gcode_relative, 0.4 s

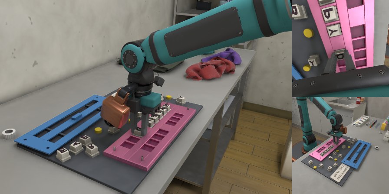R 562 23 37, 0 0 -100, -97 -23 0, 22. Camera 117 527 437, 59 -70 -40, -75 -66 4

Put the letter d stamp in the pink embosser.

G91 G1 X0.0 Y0.0 Z0.0 A0.0 B0.0 C0.0 S39.0
